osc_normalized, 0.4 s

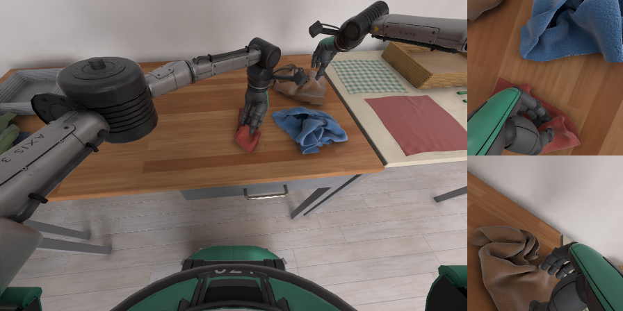R 730 -299 919, 8 -1 -100, 99 -8 9, 50, tips 15 15 125, 21 79 125, 4 79 125, -13 80 122, -28 82 110. L 511 -62 843, -58 30 -76, -68 33 65, 2, tips 15 -40 123, 21 -58 125, 4 -57 125, -13 -52 121, -28 -54 109. Base. Head 0 49. Camera 138 0 1265, 55 0 -84, 0 -100 0

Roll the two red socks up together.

[0.000, 0.000, 0.000, 0.000, 0.000, 0.000, -0.04, 0.000, 0.000, 0.000, 0.000, 0.000, 0.000, 0.000, 0.000, 0.000, 0.000, 0.000, 0.000, 0.000, 0.000, 0.000, 0.052, -0.022, -0.030, -0.069, -0.158, -0.002, 0.75, -0.009, 0.125, 0.035, 0.003, -0.072, 0.017, -0.002, -0.051, 0.015, 0.000, -0.055, 0.002, 0.000, -0.054, 0.000, 0.000, 0.000, 0.000, 0.000, 0.000]
